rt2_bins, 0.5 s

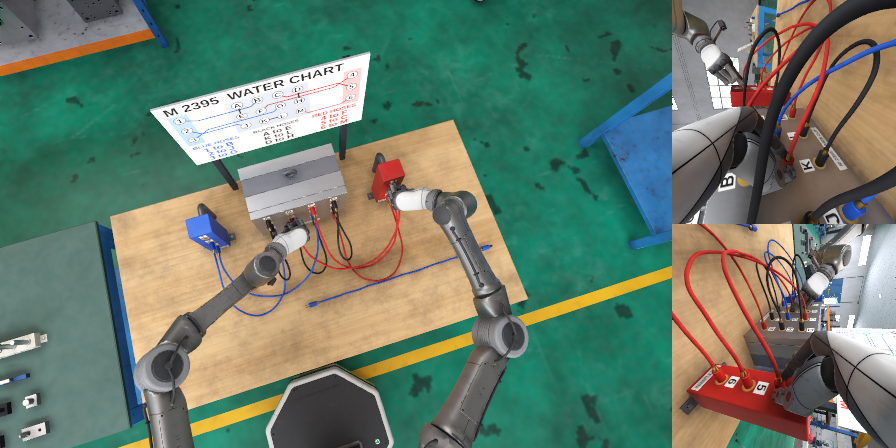R 790 -468 181, 75 0 -67, 0 100 0, 1, tips 17 41 133, 18 67 136, 7 48 67, -11 47 60. L 792 -130 120, 74 -2 -67, 2 100 0, 3, tips 17 -39 133, 17 -65 136, 7 -49 67, -11 -47 60. Base. Camera 459 -161 1350, 23 -8 -97, -30 -95 1

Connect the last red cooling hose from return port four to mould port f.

0 123 129 135 128 129 129 232 126 119 129 127 136 128 128 127 129 128 127 130 124 128 135 127 129 127 231 127 135 129 128 120 128 128 128 129 128 129 130 128 128 128
